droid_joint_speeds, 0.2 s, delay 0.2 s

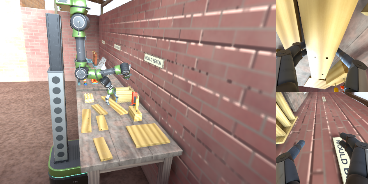R joints 16 -5 111 49 -93 -71, 512 -116 400, 44 90 1, 0 -1 100, 94, tips 0 -56 146, 12 55 147, -12 55 147. L joints -54 -1 77 -40 -60 -90, 371 -86 78, 4 -17 -98, 96 29 -1, 68, tips 0 42 144, 12 -43 146, -12 -43 146. Torso joints 806. Base. Camera 13 -1671 745, 35 88 -31, 94 -34 8

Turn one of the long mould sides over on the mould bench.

[0.01, 0.00, -0.01, 0.00, 0.00, -0.01, 0.25, 0.000, 0.000, 0.000, 0.000, 0.000, 0.000, 0.000, 0.000, 0.000, -0.01, 0.01, -0.01, -0.01, 0.00, 0.01, 0.58, 0.000, 0.000, 0.000, 0.000, 0.000, 0.000, 0.000, 0.000, 0.000, 0.000, 0.000, 0.000, 0.00]
